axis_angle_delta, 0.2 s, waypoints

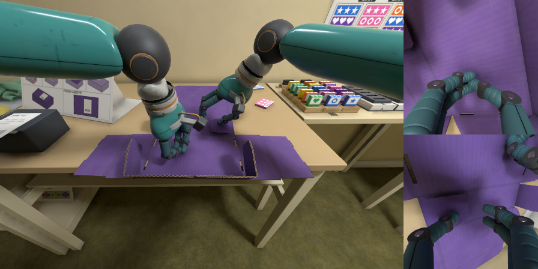R 578 -35 805, 25 44 -86, -9 90 43, 39, tips 0 -28 146, 12 28 146, -12 28 147. L 474 60 776, 23 -9 -97, -89 37 -25, 0, tips 0 4 140, 12 0 143, -12 -1 143. Base. Head 0 38. Camera 193 0 1042, 79 0 -62, 0 -100 0

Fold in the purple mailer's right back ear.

right rotation: 0.82 0.54 0.16 0.1; gripper: 4.2; thumb: 0.0 -0.3 0.0; index: 0.0 0.2 0.0; middle: 0.0 0.2 0.0
left position: -0.3 0.1 -1.4; rotation: 0.40 0.92 0.05 0.9; gripper: 0.2; thumb: 0.0 0.6 0.2; index: 0.0 -0.8 0.4; middle: 0.0 -0.8 0.4
